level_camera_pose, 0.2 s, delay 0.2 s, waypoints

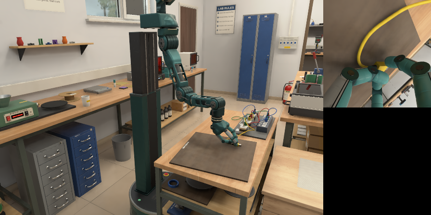R 381 571 1127, 62 76 -20, 72 -65 -23, 22, tips 0 11 133, 20 12 152, -20 12 152. Base. Camera 593, -1 30 95, 100 2 0
R595643532562576480572435477022t500500500i500500500m500500500 B500500500

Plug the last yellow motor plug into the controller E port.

R595644532561576480572435476023i501501500m499500499
